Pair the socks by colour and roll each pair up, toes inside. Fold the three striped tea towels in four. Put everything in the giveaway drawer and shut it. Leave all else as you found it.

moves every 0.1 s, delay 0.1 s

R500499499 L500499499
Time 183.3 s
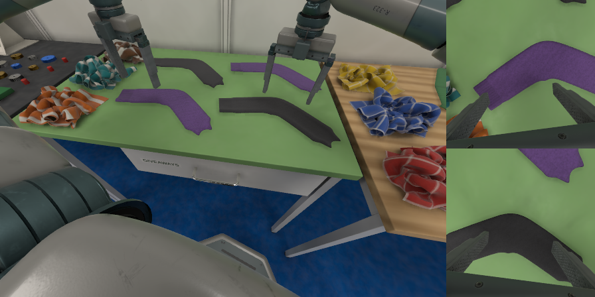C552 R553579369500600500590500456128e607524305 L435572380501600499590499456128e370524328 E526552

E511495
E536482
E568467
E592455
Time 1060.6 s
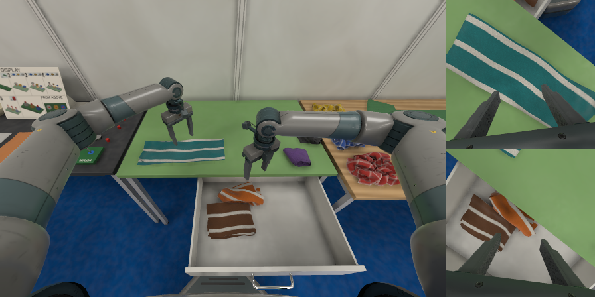C548 R533645351500600499588501547085e615569330 L455645399500600500425500433084e401572333 E500548

R462499517501514500500 L521503499501521500500
R460500517501513500500 L523504499500521500500
R459502516501513500500 L523504499500520500500
R457503516500512500500 L525504499500519500500
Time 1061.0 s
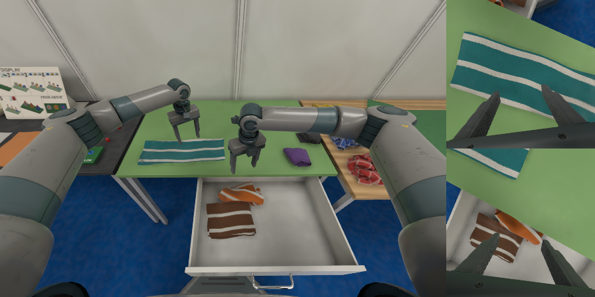C548 R521645356500600499594500533085e602570335 L462647399500600500412500452084e405573335 E500548

R455505515500513500500 L526505498500519500500
R453506515501513500500e452506513 L527506498500518500500
R451508515501513500500e448506512 L528507498500519500500
R449510515501512500500 L528507498500519500500
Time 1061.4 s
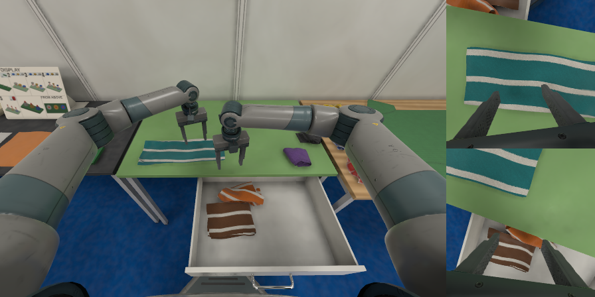C548 R506647362501600499598500520085e587572340 L470649399500600500404500472084e412574336 E500548

R447511515501512501500 L530507497500519500500
R446512514501512501500 L530508497500519500500
R448511513501512501500 L529508497500517500500e527502506
R461508508 L522506497501513500500
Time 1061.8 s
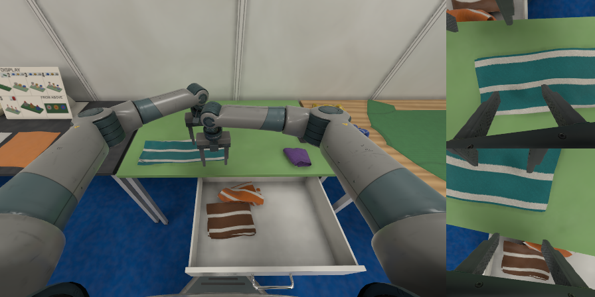C548 R491651366500600499600500508085e574575341 L478651399500600500401500490084e417575338 E500548

R478503504501505500500
hold
L502498499500501500500
L501498499
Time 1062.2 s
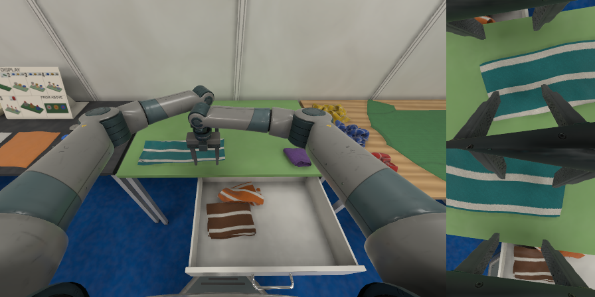C548 R483653368500600500600500502085e564576342 L482653398500600500400500499084e422575339 E500548

hold
B501501500
B504508500
B509521500
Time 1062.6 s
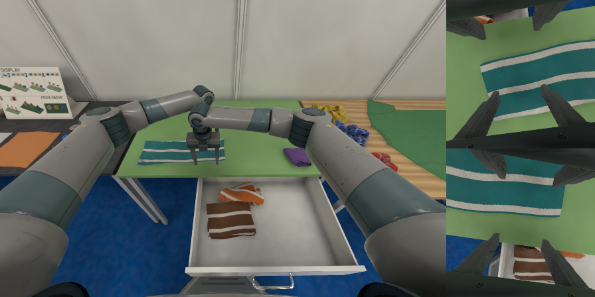C548 R483653368500600500600500502085e564576342 L482653399500600500400500499084e422575339 E500548

R498500500 B515536500
B519546500
B521551500
B521550500
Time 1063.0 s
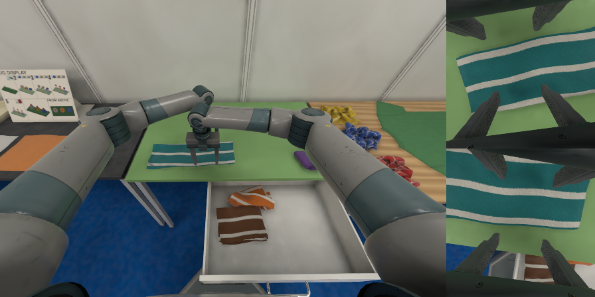C548 R483653368500600500600500502085e566576341 L482653399500600500400500499084e424575338 E500548

B518543500
B513531500
R505498498500500501500 B507516500
hold
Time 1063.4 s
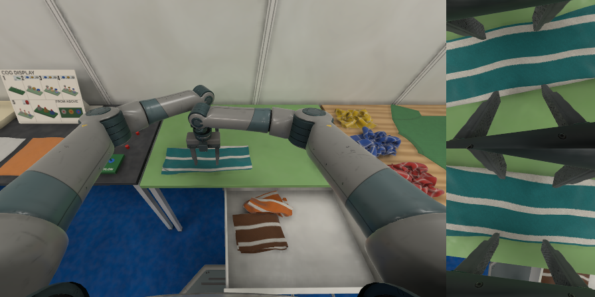C548 R485653367501600500600499502085e566576341 L484653398501600500400501499084e424574338 E500548

R503498498
hold
hold
hold
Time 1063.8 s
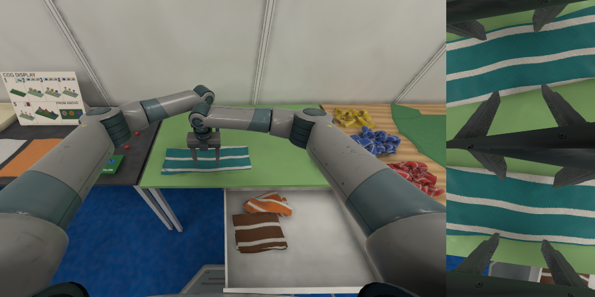C548 R483653368500600500600500502085e563576342 L482652399500600500400500499084e421575339 E500548

hold
hold
hold
hold
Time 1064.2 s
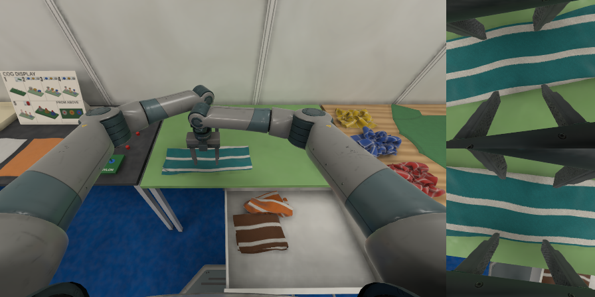C548 R483653368500600500600500502085e564576341 L482653398500600500400500499084e422575339 E500548

hold
hold
R500504499 L500503499
R501508498 L500508498
R501512498 L500512498
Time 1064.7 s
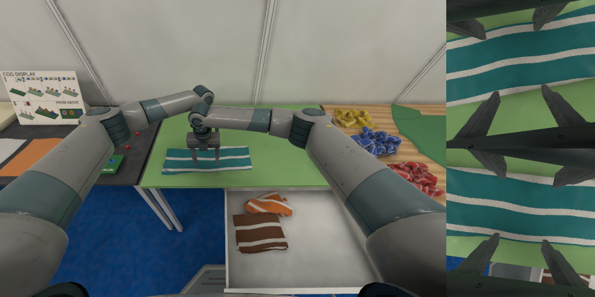C548 R483653368500600500600500502085e564577341 L482653399500600500400500499084e422575339 E500548

R501513498 L500513498
R500513498 L500514498
R500513498 L500513499
R500513498 L500513499
